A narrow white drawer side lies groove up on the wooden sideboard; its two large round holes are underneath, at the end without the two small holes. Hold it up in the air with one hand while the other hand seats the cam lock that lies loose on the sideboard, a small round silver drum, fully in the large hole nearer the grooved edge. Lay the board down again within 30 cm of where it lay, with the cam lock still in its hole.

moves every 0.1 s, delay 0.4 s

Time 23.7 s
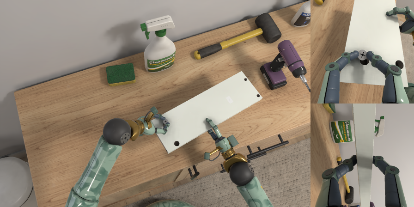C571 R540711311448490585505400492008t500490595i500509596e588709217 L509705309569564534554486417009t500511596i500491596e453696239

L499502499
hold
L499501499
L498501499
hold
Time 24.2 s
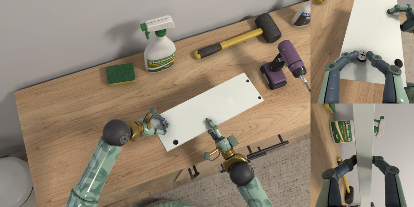C571 R540711311448491585505400492008t500490595i500509596e588709217 L508706309569564534554486417009t500511596i500491596e453697239

L499501498
Rt500529479i500463451 L499501498
L499501499500500502500
L499501499500500505500i500508497
L500501499500500506500i500506498
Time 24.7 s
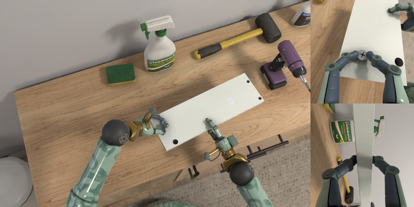C571 R540711311448491585505400492008t500490595i500509596e588709217 L508706309569564534554486417009t500511596i500491596e453697239

L501501499500500506500t500499502i500499503
L501501499500500504500i500500503
Lt500498502i500501502
Lt500499500i500502499
Lt500499499i500504498
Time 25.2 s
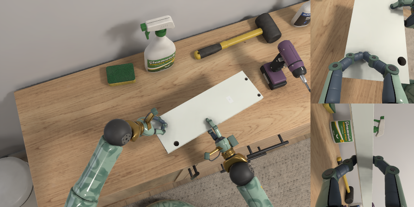C571 R540711311448491585505400492008t500490595i500509596e588709217 L508706309563570534555490417000t500505595i500497595e453695240

L500500499t500503499i500500498
Lt500509500i500493500
L499498499t500512500i500489500
L499497499t500512501
L499496499t500508500
L500496499t500503500
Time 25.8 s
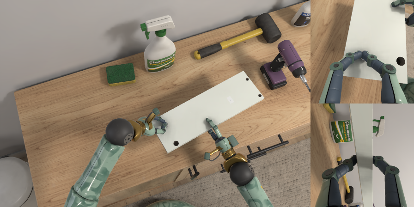C571 R540711311448491585505400492008t500490595i500509596e588709217 L508706309562570534555490417000t500505596i500495596e453695241

Ri500463449 L500495500
L500495500t500499500i500499500
hold
hold
L499501499502500506500
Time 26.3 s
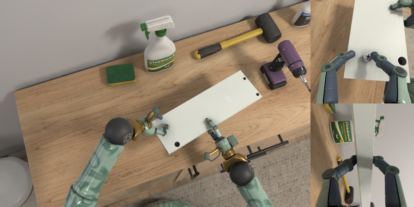C571 R540711311448491585505400492008t500490595i500509596e588709217 L507704309562571534555490417021t500517596i500485597e453694241

L500501500504500512500
L500500500505500514500
L501500500505500515500
L501501500505499517500
L501501500506499517500t500497500i500502500
